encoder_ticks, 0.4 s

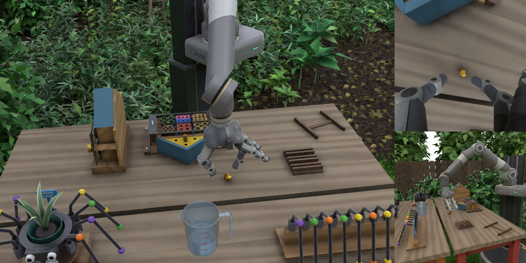R joints 41 47 -4 87 -9 60 -131, 502 -401 63, -3 10 -99, 39 92 8, 52, tips 0 -41 176, 30 125 157, 0 35 178, -30 125 157. Torso joints 765. Base. Camera 1219 -1091 863, -64 53 -56, 65 76 -4
2513,2586,2004,3037,1949,2727,554,52,0,-41,176,30,125,157,0,35,178,-30,125,157,765,0,0,2048

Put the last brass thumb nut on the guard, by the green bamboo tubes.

2509,2564,2010,3089,1954,2632,507,43,0,-37,176,30,124,157,0,31,178,-30,123,158,763,0,0,2048
